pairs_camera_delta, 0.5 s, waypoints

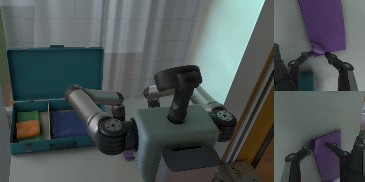R 130 285 1820, 12 97 20, 27 17 -95, 28, tips 0 -23 145, 23 100 131, 0 22 146, -23 101 130. L -75 302 1728, 12 84 52, 6 52 -85, 28, tips 0 24 145, 23 -103 129, 0 -22 147, -23 -102 129. Base. Camera 1320, 13 -80 -59

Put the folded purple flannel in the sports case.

R: position x=+6 y=-53 z=+18 rotation rx=+12.2 ry=-1.2 rz=+2.6 grip=+17 thumb thumb_x=+0 thumb_y=-9 thumb_z=+0 index index_x=+0 index_y=+3 index_z=-2 middle middle_x=+0 middle_y=+8 middle_z=+0 ring ring_x=+0 ring_y=+1 ring_z=-1 | L: position x=+7 y=-39 z=-21 rotation rx=+4.4 ry=+5.1 rz=+8.9 grip=+22 thumb thumb_x=+0 thumb_y=+10 thumb_z=+0 index index_x=+0 index_y=+0 index_z=+0 middle middle_x=+0 middle_y=-11 middle_z=+0 ring ring_x=+0 ring_y=+0 ring_z=+0 | base forward=+0 left=+0 turn_left=+0.0
